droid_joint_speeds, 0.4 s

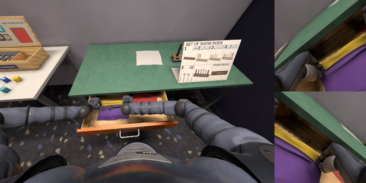R joints 47 8 -94 84 1 -74 94, 493 71 697, 14 4 -99, 99 2 15, 0, tips 15 37 125, 22 48 125, 5 48 126, -13 47 122, -27 49 109. L joints 65 57 -118 105 -7 -45 112, 488 283 697, 15 -2 -99, -99 -3 -15, 0, tips 15 -36 126, 21 -49 125, 4 -49 126, -13 -47 121, -27 -49 110. Torso joints 678. Base. Head -3 54. Camera 123 -4 1379, 58 -3 -81, -5 -100 0

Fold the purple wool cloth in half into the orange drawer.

[0.01, 0.01, 0.01, 0.05, 0.03, -0.05, -0.03, 1.00, 0.000, 0.000, 0.000, 0.000, 0.000, 0.000, 0.000, 0.000, 0.000, 0.000, 0.000, 0.000, 0.000, 0.000, 0.000, 0.04, 0.03, -0.01, 0.06, 0.06, -0.01, -0.05, 1.00, 0.000, 0.000, 0.000, 0.000, 0.000, 0.000, 0.000, 0.000, 0.000, 0.000, 0.000, 0.000, 0.000, 0.000, 0.000, 0.000, 0.000, 0.000, 0.000, 0.00, 0.00]
